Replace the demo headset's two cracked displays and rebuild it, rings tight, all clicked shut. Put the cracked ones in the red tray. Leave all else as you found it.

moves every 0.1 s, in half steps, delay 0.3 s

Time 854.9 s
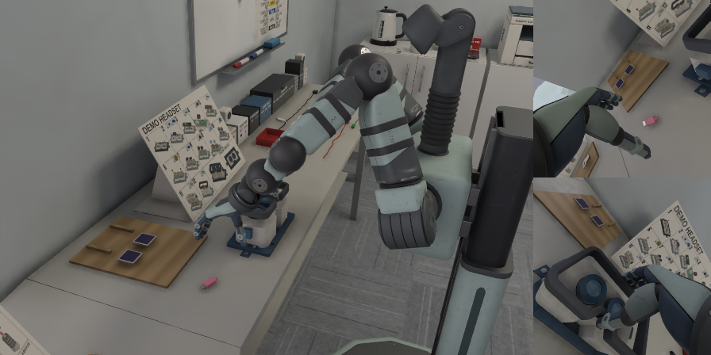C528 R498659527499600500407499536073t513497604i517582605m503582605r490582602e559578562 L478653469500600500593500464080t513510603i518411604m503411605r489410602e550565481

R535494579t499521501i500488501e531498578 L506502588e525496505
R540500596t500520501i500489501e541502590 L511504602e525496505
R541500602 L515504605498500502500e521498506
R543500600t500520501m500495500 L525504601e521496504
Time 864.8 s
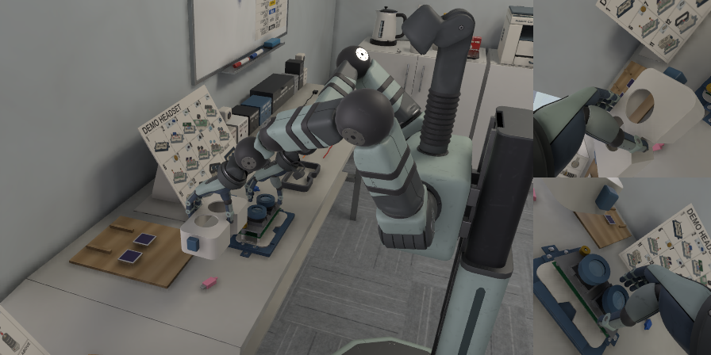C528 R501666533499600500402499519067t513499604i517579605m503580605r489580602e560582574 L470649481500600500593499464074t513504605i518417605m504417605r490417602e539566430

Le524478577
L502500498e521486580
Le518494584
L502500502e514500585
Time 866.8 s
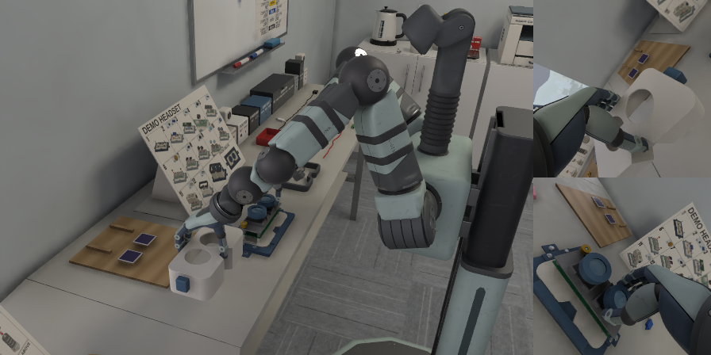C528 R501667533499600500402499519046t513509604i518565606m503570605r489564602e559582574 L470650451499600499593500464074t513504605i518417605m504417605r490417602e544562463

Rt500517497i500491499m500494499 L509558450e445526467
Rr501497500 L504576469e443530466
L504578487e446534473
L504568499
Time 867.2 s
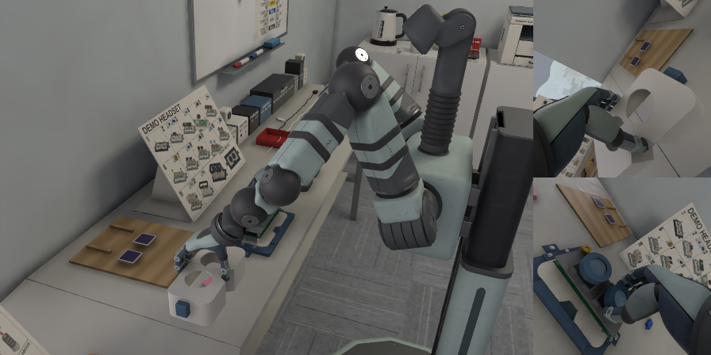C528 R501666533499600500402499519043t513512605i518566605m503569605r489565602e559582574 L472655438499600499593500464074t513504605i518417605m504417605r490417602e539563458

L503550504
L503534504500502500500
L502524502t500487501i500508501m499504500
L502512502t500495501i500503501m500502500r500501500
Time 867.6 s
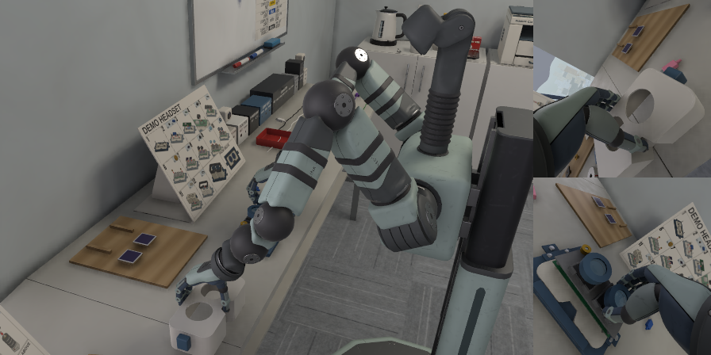C528 R501667533499600500402499519042t514512605i518565605m503569605r490565602e559582574 L472669435499600499593500464074t513504605i518417605m504417605r490417602e528570452

L502504502t500501500i500499500m501500500r500499500
Lm500499500
L502500502i500499500m500499500r500499500
Lt500500501i500499500m500498500r500498500
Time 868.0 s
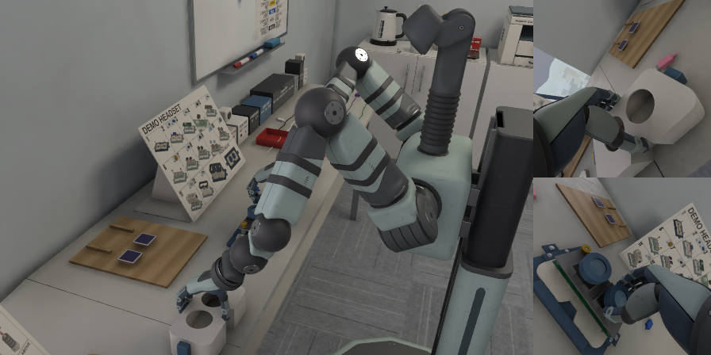C528 R501666533499600500402499519042t514512605i518565605m503569605r490565602e559582574 L472675435499600499593500463074t513505604i518417605m503417605r490417602e524573450

Lt500501500i500497500m500497500r500497500
Lt500504499i500495499m500495500r500495500
Lr500496500
Lt500503499
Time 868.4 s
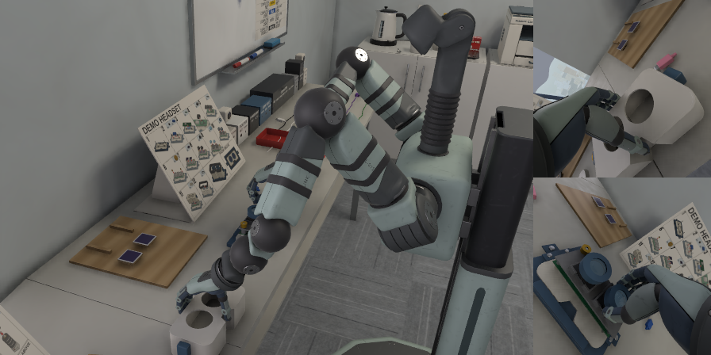C528 R501667533499600500402499519042t514512605i518565605m503569605r490565602e559582574 L472676435500600499593500464079t513507604i518415605m504415605r489415602e524573450

Lt500501500
R505498503 L504498501
R505500505 L505498503
L505496503
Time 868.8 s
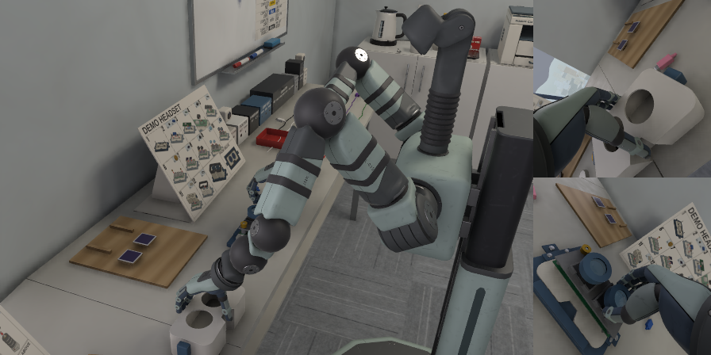C528 R501667533499600500402499519042t514512605i518565605m503569605r490565602e559582574 L472676435500600499593500463080t513511603i518411604m504411605r489410602e524573450

hold
hold
hold
R503490504 L502482502
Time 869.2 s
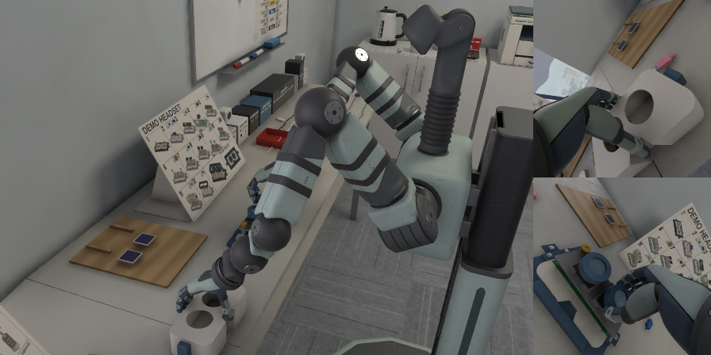C528 R501666533499600500402499519042t514512605i518565605m503569605r490565602e559582574 L472675435500600499593500464080t513511603i518411604m504411605r489410602e524573450

R503478504 L504462501
R505458503 L508440509i500499500
R505446503 L509432517500498500500
R504460501 L506450513e545470500
R502484500 Le539478460
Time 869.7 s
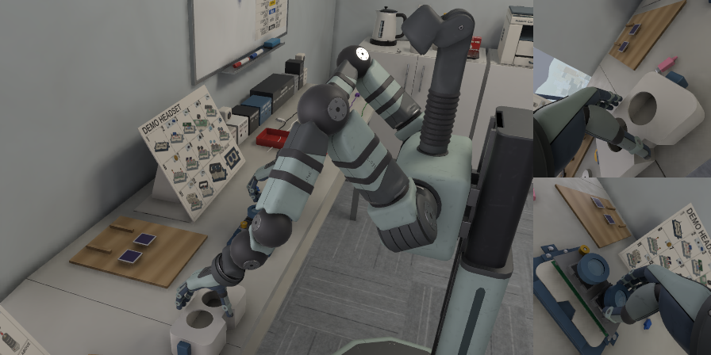C528 R501665533499600500402499519042t514512605i518565605m503569605r490565603e560581575 L472673435500600499593500463080t513511603i518411604m504411605r489410602e527571451

L500498500500500500500e535484437
L500498500e534488433
Le532494431
Lt500496501i500503501m500501500e530500429
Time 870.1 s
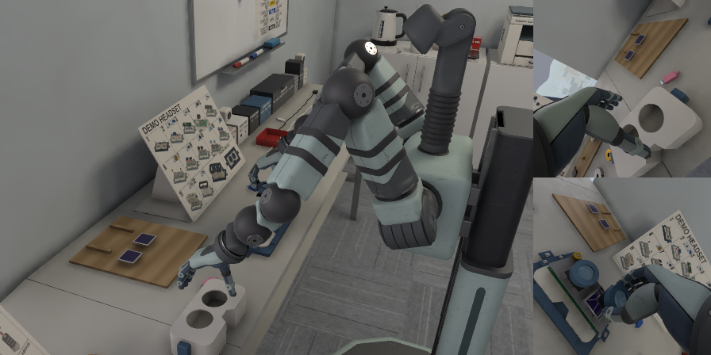C528 R502657534499600500402499519042t514512605i518565605m503569605r490565603e564578575 L473662438500600499593500464080t513511603i518411604m504411605r489410602e536564451

R513494524 L511490524t500492501i500507501m500504500r500504500
R527490560 L520482561498496500500t500491501i500507501m500505500r500507500e514482565
R540492592t498516497m501494499r500496499e550508584 L529482590498494500500i500506500m500505500r500505500e506480631
R546502607e560518593 L534490606500494500500i500504500m500505500r500505500e506494653
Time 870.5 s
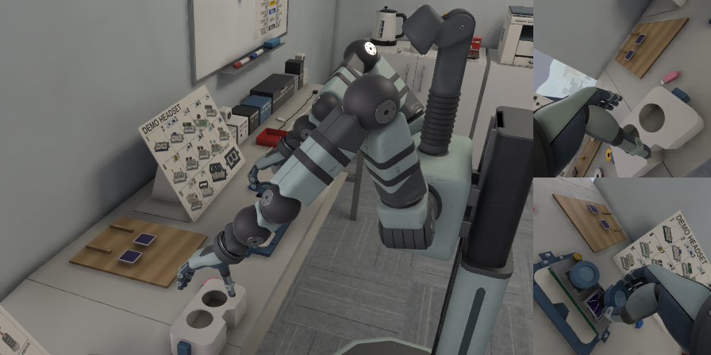C528 R501657534499600500402499519042t514512605i518565605m503569605r490565603e564578575 L473663438500600499593500464080t513510603i518411604m504411605r489410602e544563436

R546508605e566526592 L532498606500494500500i500501500m500501500r500504500e515506638
R545510599500500500500 L531502600502494500500t500494500i500503500m500502500e532508606
R540524586 L532502598502494500500t499500500i500501500m500503500r500502500e542508582
R534546571 L532500598502492500500t500501500e548506562
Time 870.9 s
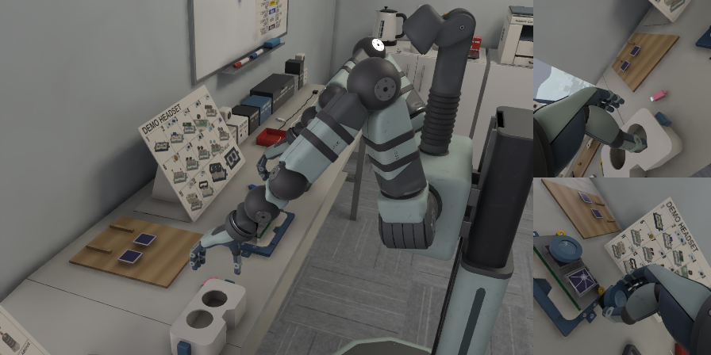C528 R508656551499600500402499519042t513512604i518565605m504569605r490565602e574579590 L478660455500600499595500467069t513501604i518420605m504417605r489417602e547560457

R523566547t501517498i499492499r500497499 L531500600500492500500i500499500e546502540
R510578521 L527500601500494500500t500501500e541500523
R503572504 L526498599502494500500e531500513
R502558498 L528498598502494500500e510496490
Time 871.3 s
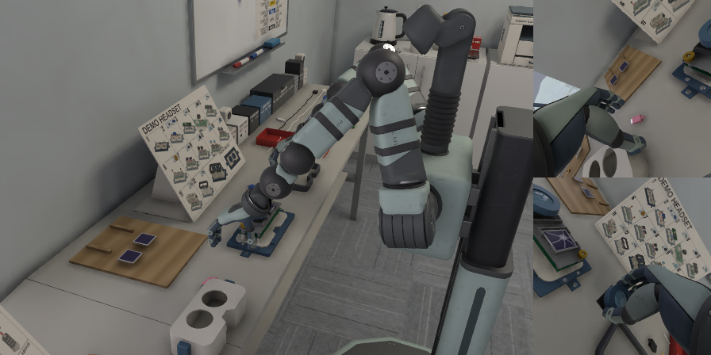C528 R516662569499600500402499519043t512512604i518565605m504569605r489565602e587587607 L484660477500600500596500472066t512500605i518422605m504420605r490420602e555561476

R502540498 L530498598502494502500e491496485
R501526496i499492499m500495500 L528496596502494502500e483500495
R500516498t500508499i500496500m500498500r500499500 L526498587e477506506
Rt500499500i501500500m500500499r500501500 L524502573502496500500e471508509
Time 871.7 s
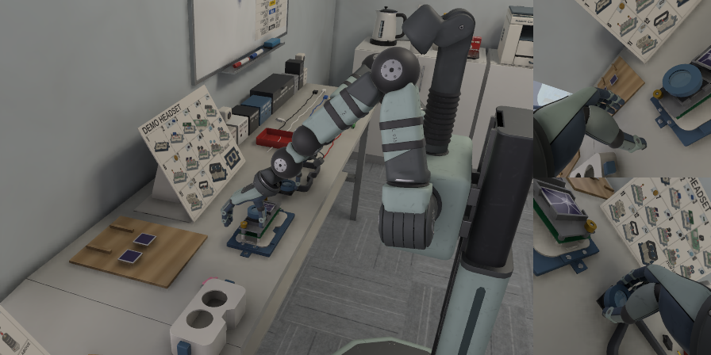C528 R518677573499600500402499519043t513512605i518565605m504568605r489565602e583595610 L490660499501600500597499477067t513501604i518421605m504421605r490421602e562561478

Ri500501500m500501500 L516512552e465512511
Rr500501500 L509526529e457516510
R502498498t499500500i500501500m500501500r500501500 L504532511e459516510
Rt500499500i500502500m500502500r500502500 L502526502i500501500e467512506
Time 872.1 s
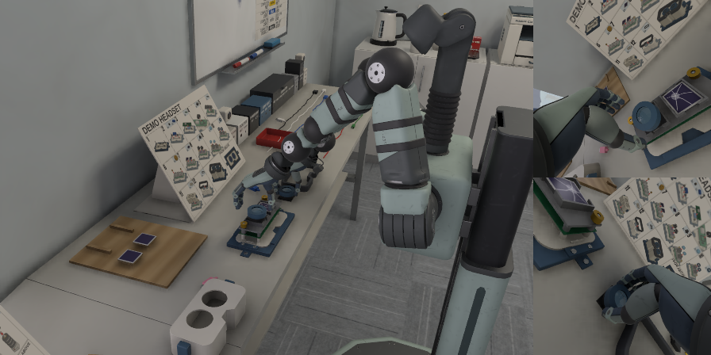C528 R518681573499600500402499519044t513510605i518565606m504569605r489565602e581598611 L495660517501600501598499480067t513501604i518421605m504421605r490421602e558561478

R502492498t500495500i500506500m500505500r500506500 L502516498t500496500i500504500m500504500r500504500e474510501
R502486498t500496500i500504500m500504500 L501510496t500495500i500505500m500505500r500505500e477506498
R502478498i500504500m500503500r500505500 Lt500495500i500505500m500505500r500505500e483504497
R502470498t500496500i500505500m500505500r500506500 Lt500495500i500505500m500505500r500505500
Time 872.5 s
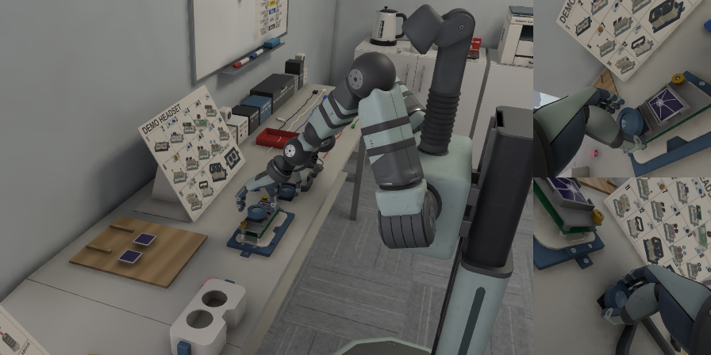C528 R518681573499600500402499519047t513509605i518567606m503571605r489567602e582598611 L496666522501600501598499481067t513501604i518421605m504421605r490421602e551564480

R502464498t500493500i500508500m500508500r500508500 Lt500495500i500505500m500505500r500505500
R502460498t500490500i500510500m500510500r500510500 Lt500495500i500505500m500505500r500505500
R502466498t500490499i500508500m500511500r500511500 Lt500496500i500505500m500505500r500505500
R500474498t500491498i500509498r501510500 Lt500496500i500505500m499500500r500505500
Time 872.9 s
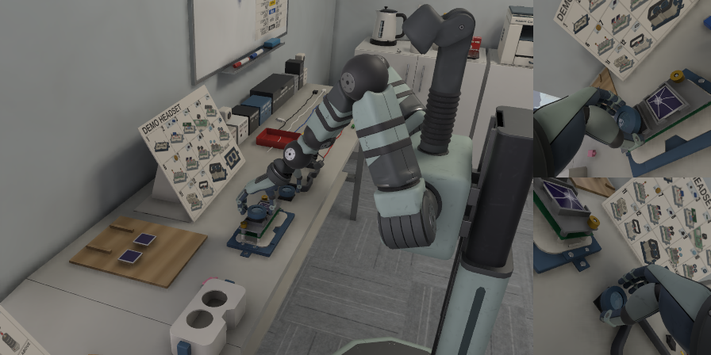C528 R518677573499600500402499519057t513505605i518573606m503576605r489574602e583595610 L496668521502600501598499481055t513495605i518428605m504427605r490427602e548565479

R500484498 Lt500501500i500501500r500505500
Ri500504499r500503500 Lt500494500i500502500m500502500
Lt501488499i500506500m500504500
Lt501483498i500509499m500505499r500502500
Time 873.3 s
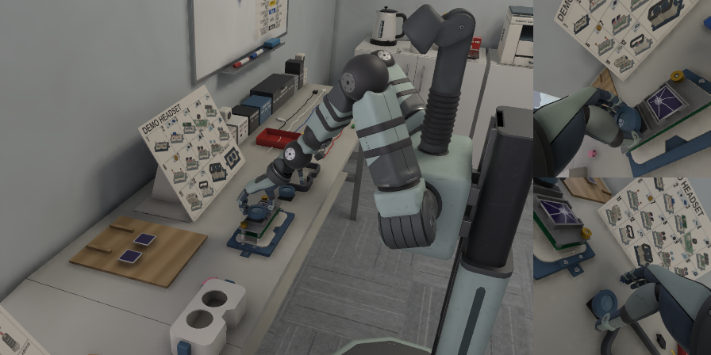C528 R518671573499600500402499519079t513494604i518584606m503587606r489586602e586592610 L496667521501600501598499481047t513491605i518432605m504430605r490432602e548565479

Lt501485498m500505499
Lt500484498i499510499m500507499r500503499
hold
R499498494 L499500496
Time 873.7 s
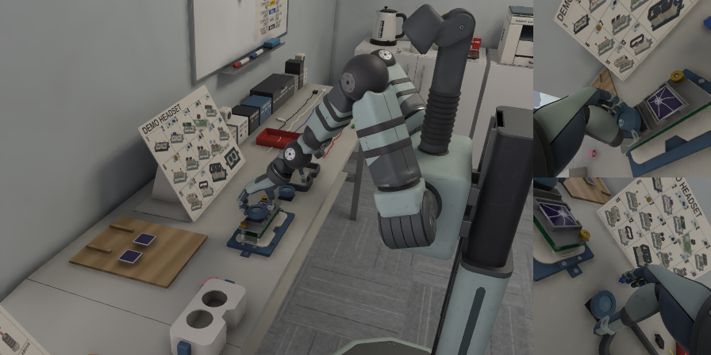C528 R518670573499600500402499519081t513490603i518589604m503590605r489590602e586591609 L496668521501600501598499481044t513489605i518433606m503431605r490435602e548565479

Lt500484497
hold
R502500498
hold
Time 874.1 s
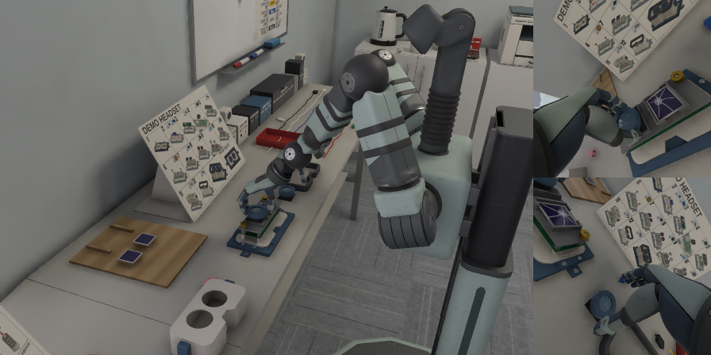C528 R517670572499600500402499519081t513490603i518589604m503590605r489590602e586591609 L496668521501600501598499481043t513489605i517434606m503431605r489436602e548565479

hold
Ri499500500m500493500r500498500
Ri497500500m500470494r500479501
Ri496500500m501453476r501454487
Ri496500500m502459463r502451465
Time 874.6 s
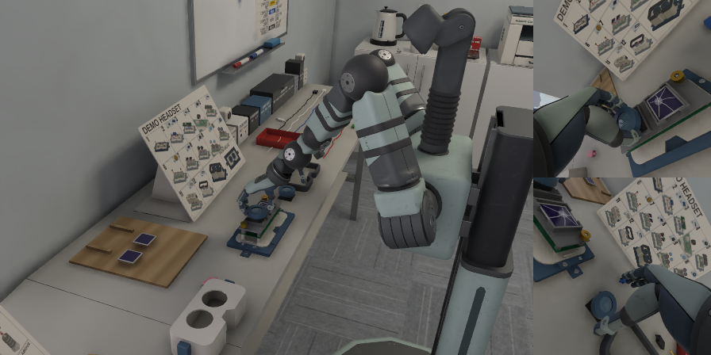C528 R517670572499600500402499519081t513490603i518589604m503590605r489590602e586591609 L496668521501600501598499481043t513489604i517434606m503432605r489436602e547565479

Rm502479469r502469455 Lt499483497
hold
Rm500498494
Rm500500495r500500496
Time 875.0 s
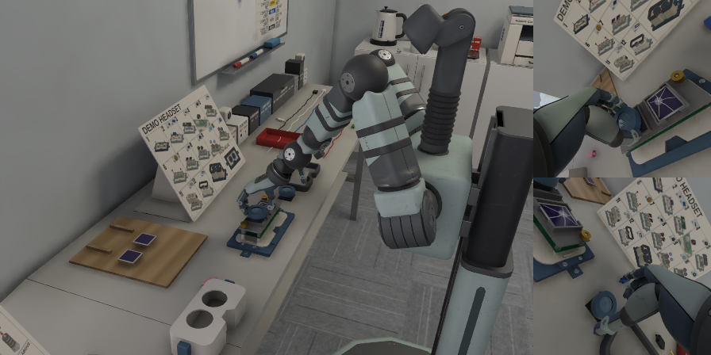C528 R517670572499600500402499519063t513490603i514589604m504542582r490544588e586591609 L496668521501600501598499481043t513489604i517434606m503432605r489436602e548565479

hold
L501498496
L501492496t498484497r501502500
Rt500503501i500499500 L501482496e495496485
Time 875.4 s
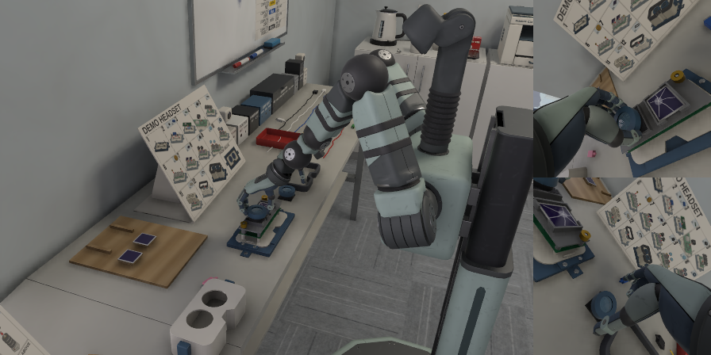C528 R517670572499600500402499519060t513490603i513588604m505536566r491534557e586591609 L496668521501600501598499481043t513489604i517434606m503432605r489436602e548565479

R502484498t500509500i500496501 L501464496e489492465
R501466496t500512496i500493499 L501446496e493486452
R495450483500502500500t500513490i500493494 L496448468e500484443
R487442464500504500500t500510488i500491489 L487466431e499484429
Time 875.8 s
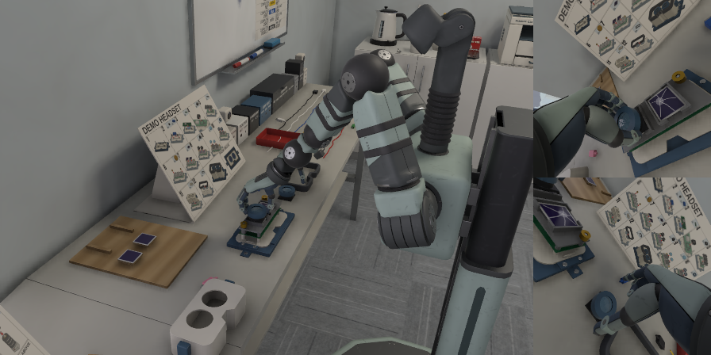C528 R517670572499600500402499519059t513490603i513587605m505537563r491534556e586591609 L496666521501600501598499481043t513489604i517434606m503431605r490435602e547564478

R474458436500508498500t500503494i500494489 L478488402
R461482412499512496500t499502496 L474502391
R457498398499514496500t500502499i500499500 L471508387
R457504398499514496500t500506498i500496500m500500498r500500499e416482398 L473510389
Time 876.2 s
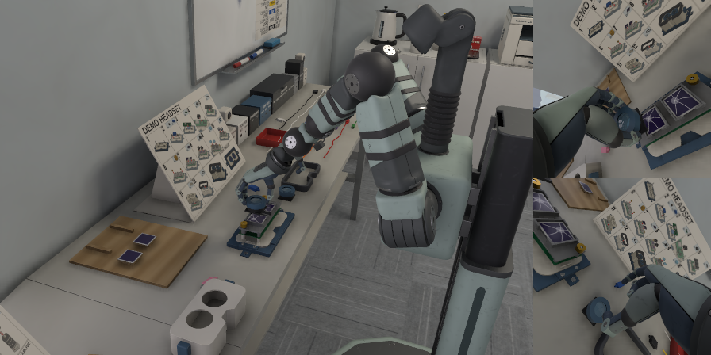C528 R516661569499600499402499521037t513506595i513574600m505537563r491534556e586586605 L495657514501600501598499481043t512489604i517435606m503432605r490435602e547561465

R462504407500512498500t500500499i500499498m500500499r501500500e428494406 L480526404t501483498r500502500
R469504420500510498500e444502417 L486548425
R477514441500508498500t500498500m500500501e458508437 L492568455
R485526462e465516456 L495576483
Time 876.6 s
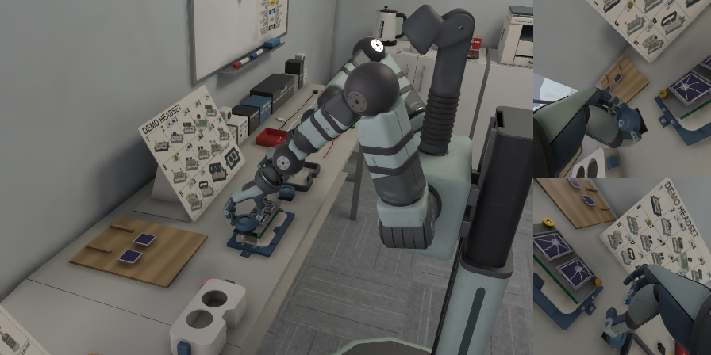C528 R508659552501600499404502529033t513509592i513571595m505537563r491534556e570578586 L489658494502600501598499481043t512489604i517435606m503432605r490435602e544561445

R492528481500504500500r499500500e473516476 L500570498
R499524494 L502556502
R502514500 L504538501
R504506499 L502526502t501485498i500508499m501505499
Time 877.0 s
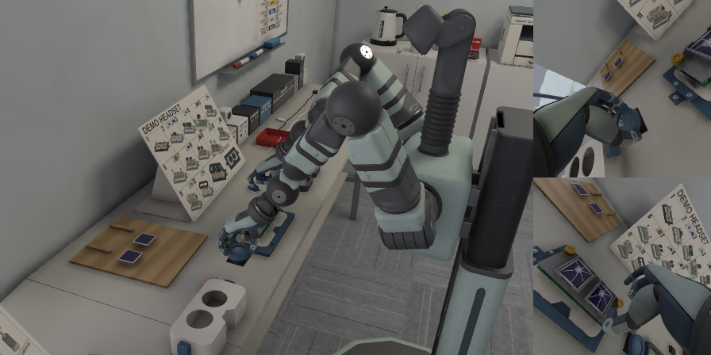C528 R502662535503600499406504535032t513509591i513570592m505537562r492534555e560580571 L486672480502600501598499481043t512489604i517435606m503432605r490435602e534567440

L502514502t500493500i500503500m500502500r500501500
L502506502t499500500i500499500m499500500r500499500
Lt500501500m500499500
Li500499500m500499500r500499500
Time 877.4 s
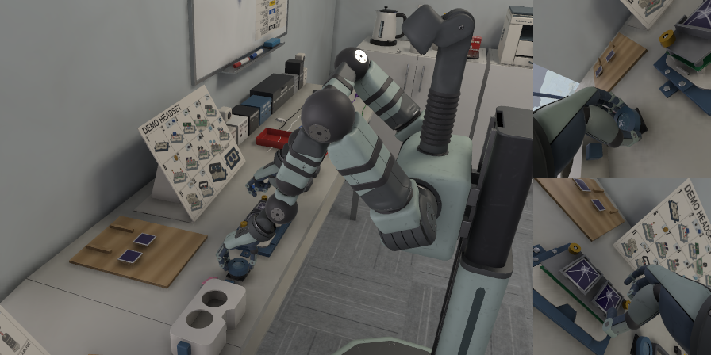C528 R501666534503600499407504536032t513509591i513570592m505537562r491534555e558582570 L486681480501600501598499482043t512489604i517435606m503432605r490435602e526572444

L502496502i500499500m500499500r500499500
L502494502t500501500i500498500m500498500r500498500
L502490500t500505500i500494500m500495500r500493500
L502486500t500501500i500498500m500499500r500496500
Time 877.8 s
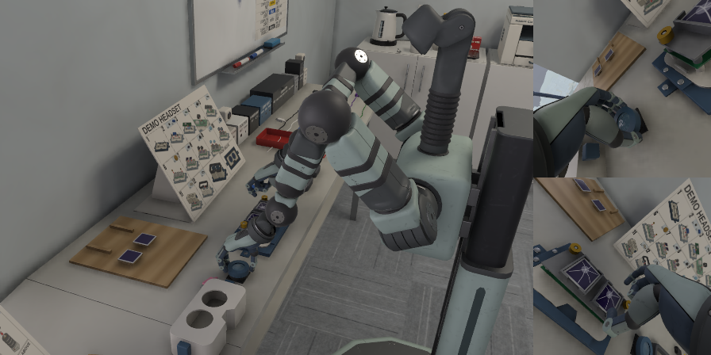C528 R501666534503600499407504536032t513509591i513570592m505537562r491534555e558582570 L486682480501600501598499482047t512491605i518433606m503430606r489434602e525572444

L502480500t501503500i500496500m501497500r500495500
L504470499t501505500i500494500m501494500r500493500
L504462499t500508500i500491500m500491500r500491500
L502460500t500510500i500490500m500490500r500490500
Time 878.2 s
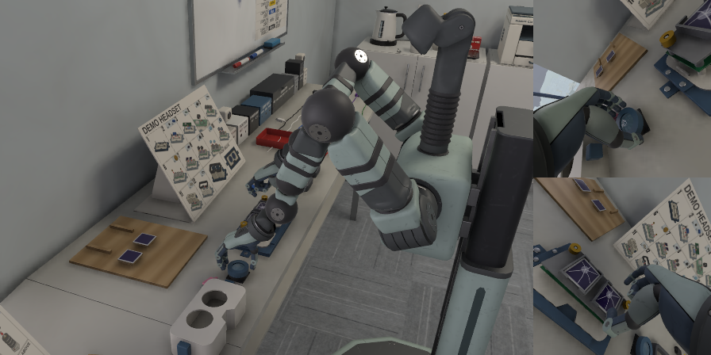C528 R501666534503600499407504536032t513509591i513570592m505537562r491534555e558582570 L486681480501600501598499482053t512494605i518429606m503427606r489429602e527571444

L502466502t500510499i500490499m500489500r500489500
L502476502t500509498i500492498r500490500
L502486500
hold
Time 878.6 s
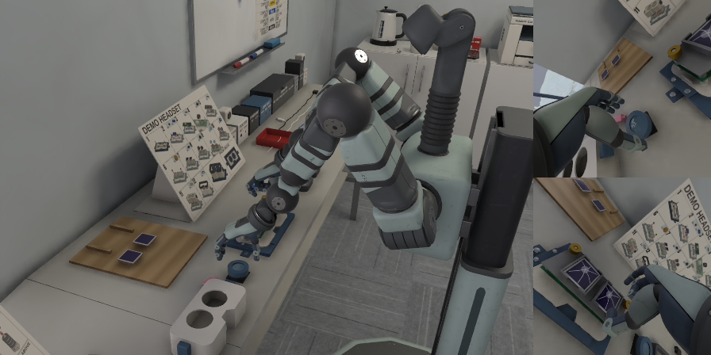C528 R501666534503600499407504536032t513509591i513570592m505537562r491534555e558582570 L486673480501600501598499482074t512504605i518417606m503416606r489418602e533568441

hold
hold
hold
hold
R503498504 L503500504
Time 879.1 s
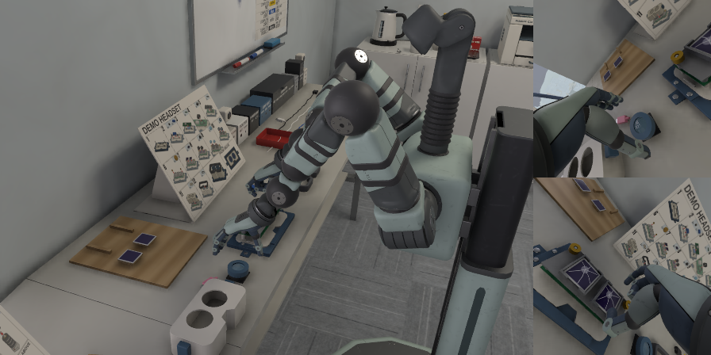C528 R501666534503600499407504536032t513509591i513570592m505537562r491534555e558582570 L486671480501600501598499482080t512511603i518414605m503410606r489410602e535566439

hold
hold
hold
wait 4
Lm500501500
